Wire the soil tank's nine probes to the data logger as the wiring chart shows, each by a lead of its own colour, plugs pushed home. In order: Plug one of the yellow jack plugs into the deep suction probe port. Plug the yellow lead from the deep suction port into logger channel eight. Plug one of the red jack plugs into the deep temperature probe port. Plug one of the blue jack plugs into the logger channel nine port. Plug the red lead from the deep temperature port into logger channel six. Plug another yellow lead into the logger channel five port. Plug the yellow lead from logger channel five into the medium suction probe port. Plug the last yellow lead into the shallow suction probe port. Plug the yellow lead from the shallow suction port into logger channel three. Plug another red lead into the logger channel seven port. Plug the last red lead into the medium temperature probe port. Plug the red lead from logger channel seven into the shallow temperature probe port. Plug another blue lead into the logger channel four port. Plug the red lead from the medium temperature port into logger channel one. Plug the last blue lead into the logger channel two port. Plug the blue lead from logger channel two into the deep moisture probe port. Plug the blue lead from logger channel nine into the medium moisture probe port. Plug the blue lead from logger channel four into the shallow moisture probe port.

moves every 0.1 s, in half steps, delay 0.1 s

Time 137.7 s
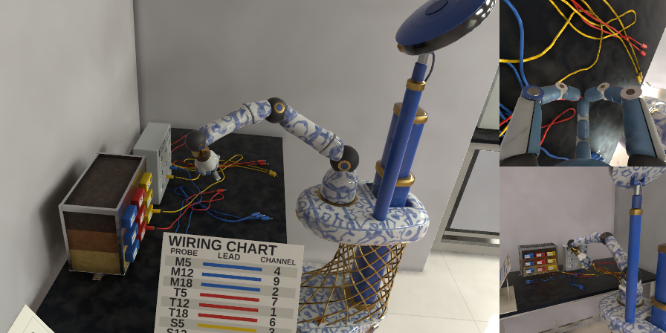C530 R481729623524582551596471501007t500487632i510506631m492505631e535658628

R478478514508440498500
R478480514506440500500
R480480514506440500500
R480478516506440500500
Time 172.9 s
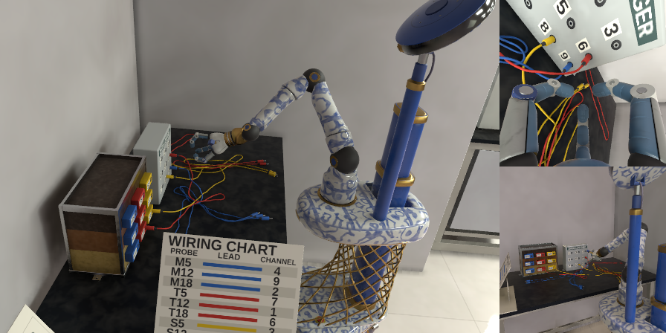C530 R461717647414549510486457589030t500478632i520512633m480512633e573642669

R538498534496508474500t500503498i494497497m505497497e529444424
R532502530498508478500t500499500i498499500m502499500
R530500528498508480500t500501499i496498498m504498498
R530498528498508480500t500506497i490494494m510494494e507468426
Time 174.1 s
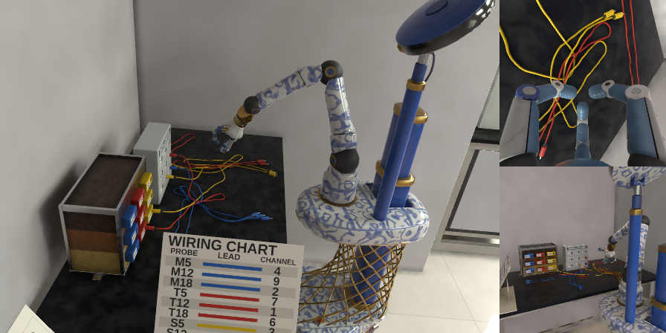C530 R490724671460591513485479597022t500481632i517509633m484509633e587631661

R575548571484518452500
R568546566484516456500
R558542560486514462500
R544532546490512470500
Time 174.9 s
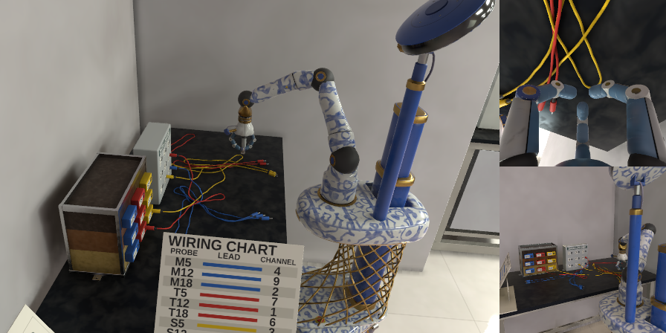C530 R510737688500600500494500600022t500481632i517509633m484509633e584643676

hold
R502518500
R504536498
R504546498
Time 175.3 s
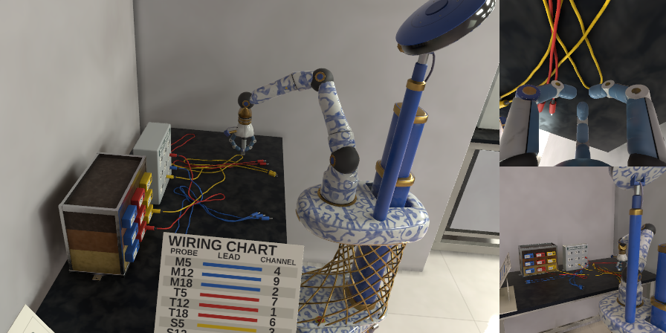C530 R510739688500600500494500600022t500481632i517509633m484509633e583643676

R504544498
R502536500
R502530500t500503500i497499500m503499500
R502518500t500506500i495497500m505498500
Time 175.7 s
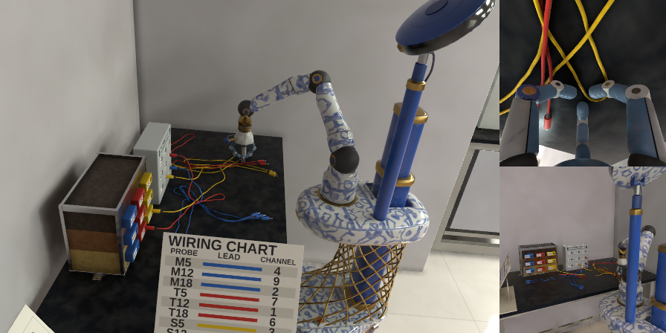C530 R510748688500600500495500600020t500482632i516509632m484509632e581646679

R502512500t500504501
Rt500503502i497498501m503498501
Rt500502502i497498501m503498501
Rt500502502i497498501m503498501
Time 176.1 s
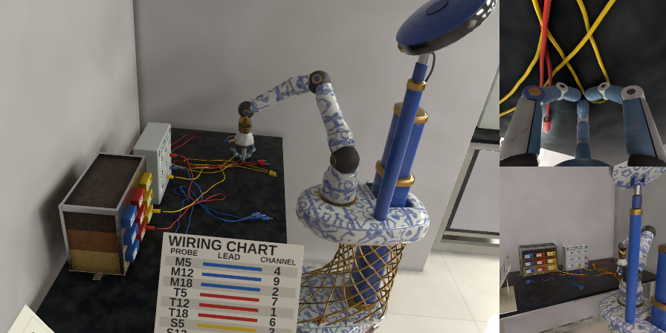C530 R511748688500600500495500600009t500488631i511506631m489507631e581646679

Rt500502501i497498501m503498501
Rt500502502i497498502m503498502
Rt500503501i497499501m503498501
Rt500503501i496498501m503498501
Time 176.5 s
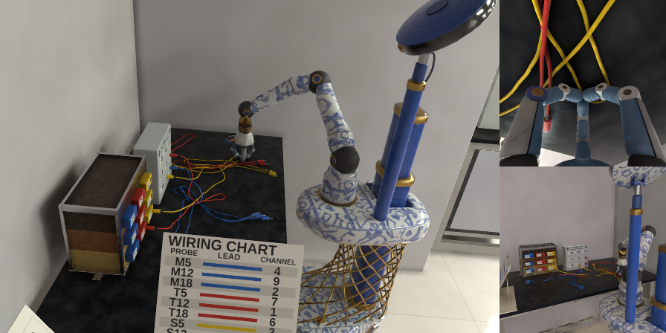C530 R511748688499600500495500600003t500491632i508504632m492505632e581646679

Rt500499500i498499500m499500500
R500510500t500502499i496498498m503498498
R500498500t500504497i493497495m507496495
R500482500t500507497i490495494m510495494
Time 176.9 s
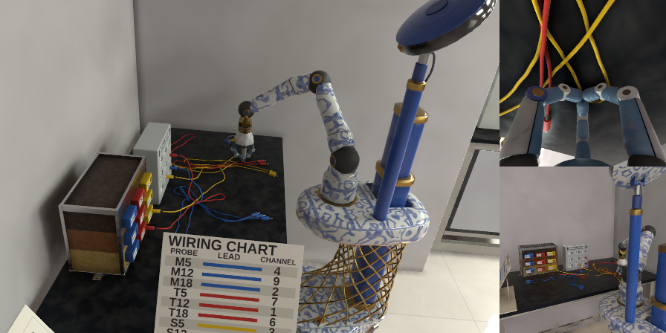C530 R511748688500600500495500600002t500491632i508504632m492505632e581646679

R500468500t500507496
R500466500
R500480500m508494493
Rt500507495i490495492
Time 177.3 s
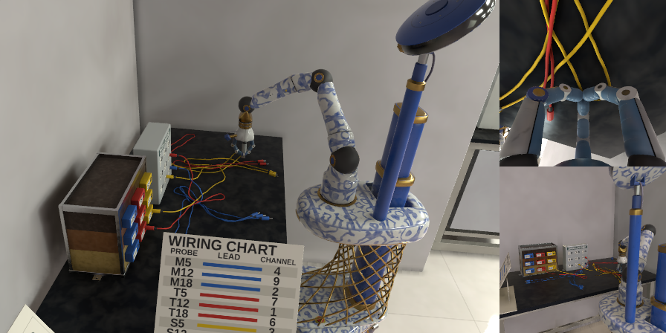C530 R511742688500600500495500600001t500492633i508504633m493505632e583644677

R500498500
hold
hold
hold
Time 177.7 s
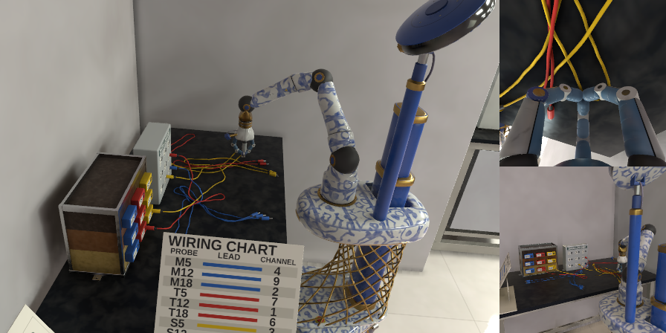C530 R511742688500600500495500600001t500492633i508504633m493505632e583644677

hold
hold
hold
hold
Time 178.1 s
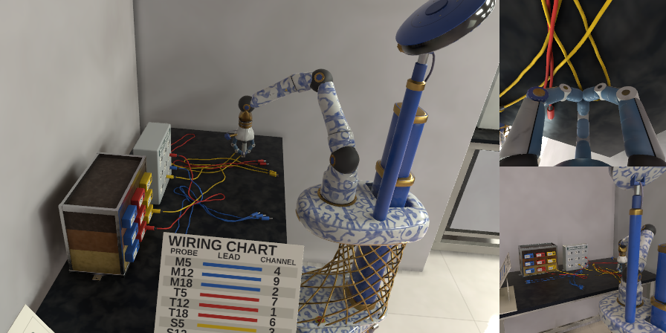C530 R511742688500600500495500600001t500492633i508504633m493505632e583644677

hold
hold
hold
R512492516
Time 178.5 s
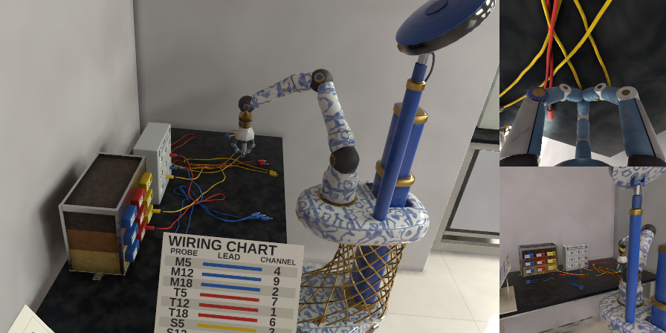C530 R511742688500600500495500600001t500492632i508504633m493505632e583644677

R524482532
R532476540
R534474542
R536474544
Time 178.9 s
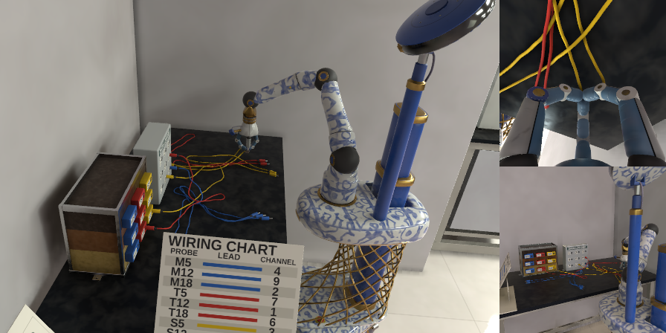C530 R516738694499600500495500600001t500492632i508504633m494505632e587643678

R536474546500500498500
R534474544
R534474544
R534474544
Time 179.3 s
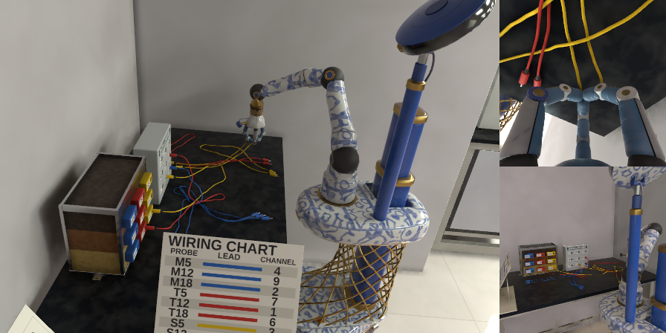C530 R524732705500600500494500600001t500492632i508504633m494505632e596641678

R534474544
R534474544500502498500
R534474544
R532478540
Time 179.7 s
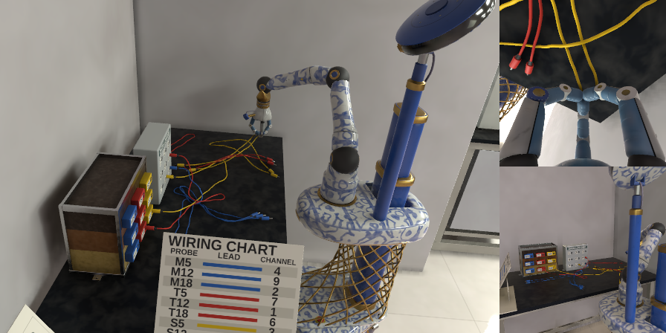C530 R532726714500600500495500600001t500492632i508504633m494505632e601641678

R526480532
R514488518
R506496506
hold
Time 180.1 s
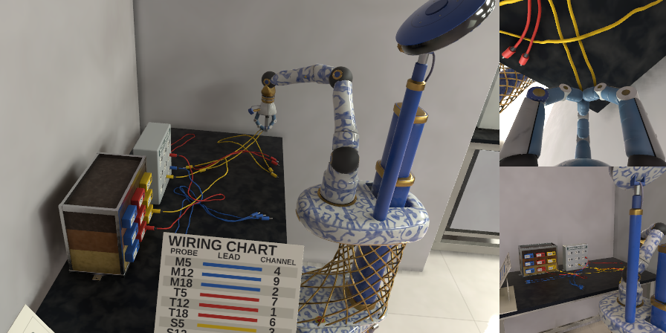C530 R535724718500600500495500600001t500492632i508504633m494505632e603641679

hold
hold
hold
hold
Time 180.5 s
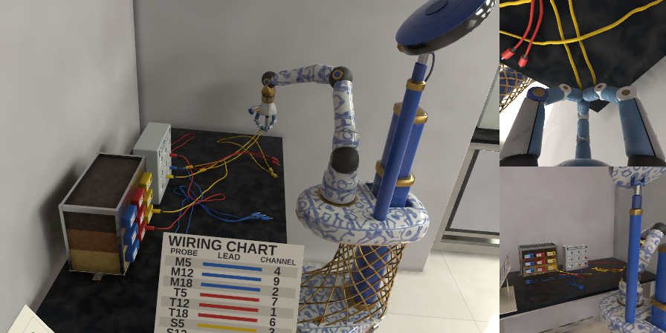C530 R535724718500600500495500600001t500492632i508504633m494505632e603641679

hold
hold
hold
R498496502
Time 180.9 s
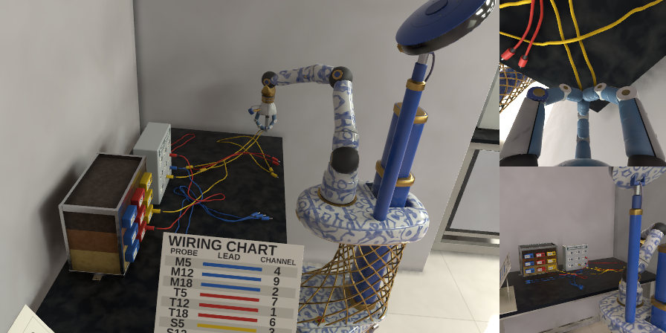C530 R535724718500600500495500600001t500492632i508504633m494505632e603641679

R490484506
R482468510
R476460512
R474456512
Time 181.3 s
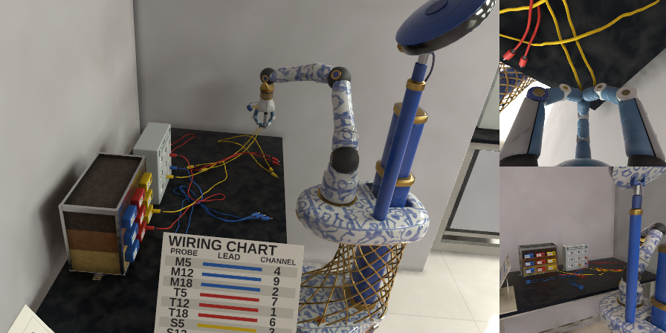C530 R533719720500600500495500600001t500492632i508504633m494505632e601641679

R476456512502500500500
R476456514
R476456512
R476456512
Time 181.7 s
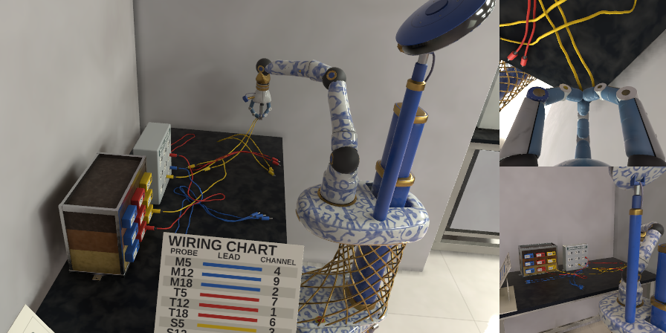C530 R527709723500600500495500600000t500492632i508504633m494505632e595643680

R476456512502500504500
R476456512504500506500
R478454510504500508500
R478454508506500510500
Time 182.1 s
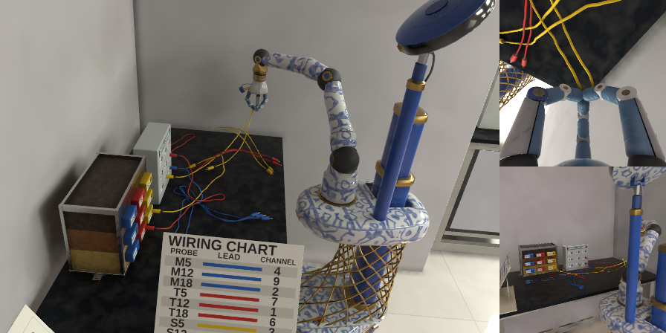C530 R522699726496600502495498600000t500492632i508504633m494505632e591643679

R478454508508500512500
R478452506510500514500
R480452506512500516500
R480452506512500518500
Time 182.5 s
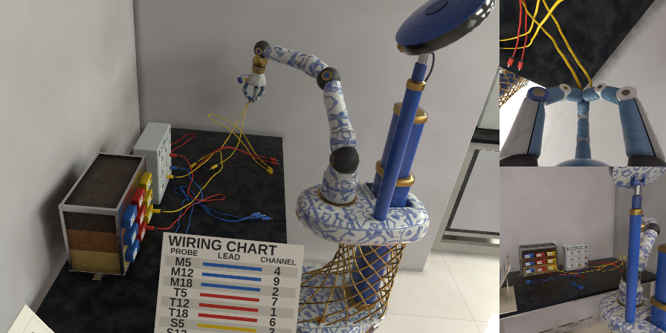C530 R517690728488599508495491599000t500492632i508504633m494505632e590642678

R480454504514500518500
R480454504516500518500
R482454504516500516500
R482452504516500516500
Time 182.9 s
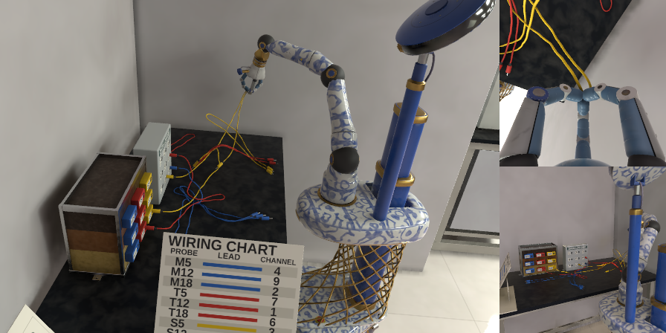C530 R513680729476595519497480598000t500492632i508504633m494505632e593638674

R480452504518500516500
R480452502520500516500
R480454502520502514500
R482454504520502512500e504480470
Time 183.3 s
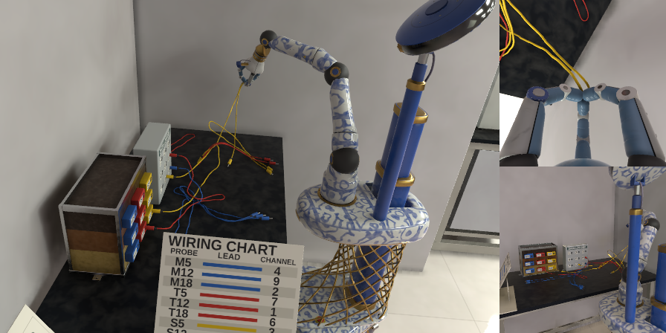C530 R508670730466589532501467594001t500492633i508504633m494505632e596634669

R482456504518502512500e502482472
R484460504516500510500
R490478502510500506500
R496492500
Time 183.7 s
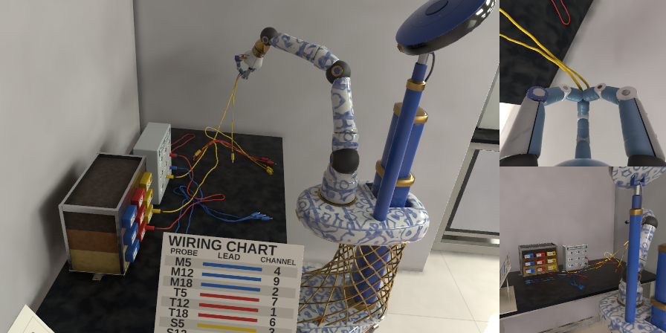C530 R504661732460581543505455589001t500492633i508504633m494505632e596630664

hold
hold
hold
hold
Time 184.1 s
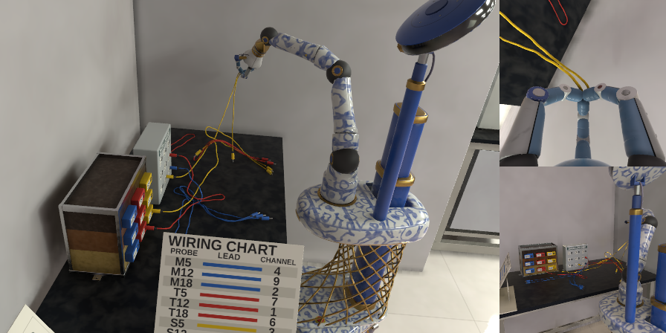C530 R504661732460581543505455589001t500492633i508504633m494505632e596630663

hold
hold
R502502500
hold
R500500500
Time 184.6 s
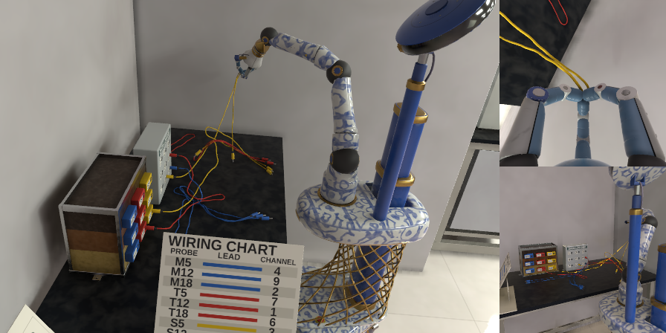C530 R504662732460581543505455589001t500492633i508504633m494505632e596630663

hold
R502490500500502502500
R506474502502506506500
R508460502502508510500
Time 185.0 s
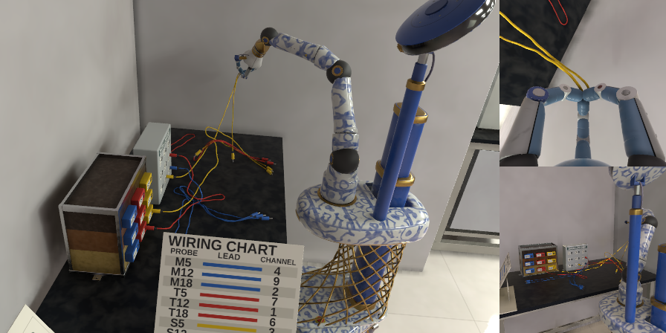C530 R504661732460581543505455589001t500492633i508504633m494505632e596630663

R508456502500510510500
R510456502500510510500
R510458502500510510500
R510456502502510510500
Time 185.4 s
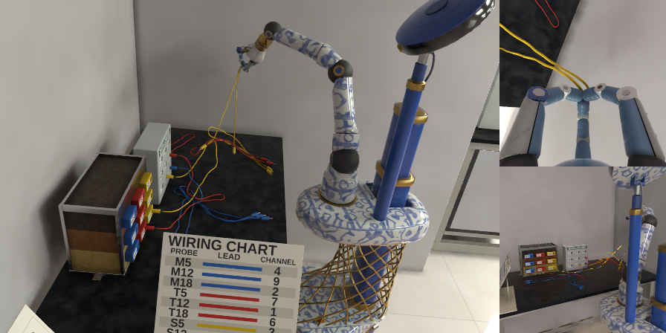C530 R506651732457577547516455588001t500492633i508504633m494505632e597628660

R508456502502510510500
R508456502500510510500
R510458504500508510500
R510458504500508510500
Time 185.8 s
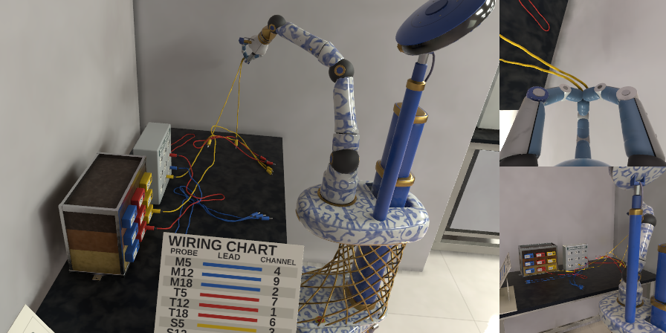C530 R508643733456574550524456586001t500492633i508504633m494505632e597627659

R510456502502510512500
R508456502502510512500
R510456502500510510500
R510458504500508510500
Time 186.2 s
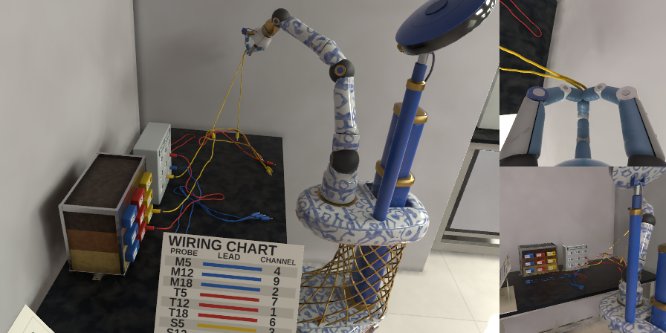C530 R510634733453570554534458584001t500492633i508504633m494505632e597627657

R508460504502508510500
R506468502502506508500
R504484502
R502496502
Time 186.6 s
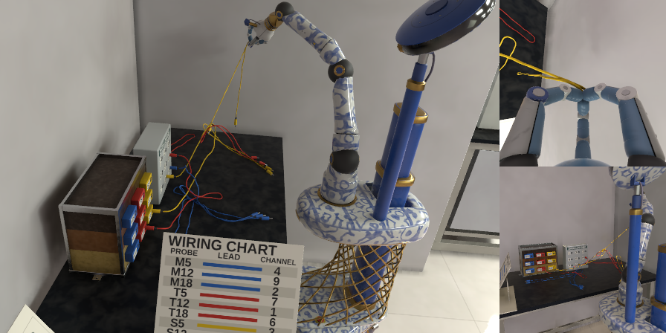C530 R511626734452567557541460582001t500492633i508504633m494505632e596627657

hold
hold
hold
hold
